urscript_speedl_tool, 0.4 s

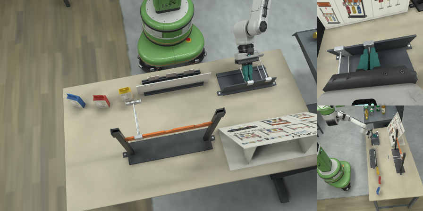R 375 1023 557, 14 62 -77, -98 0 -18, 8. Base. Camera 1842, -4 92 38, 100 5 0

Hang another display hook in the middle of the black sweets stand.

speedl(in_tool([0.096, 0.006, -0.081, 0.00, 0.00, 0.00]), a=5)
rq_move(255)
set_base([0.000, 0.000, 0.000])
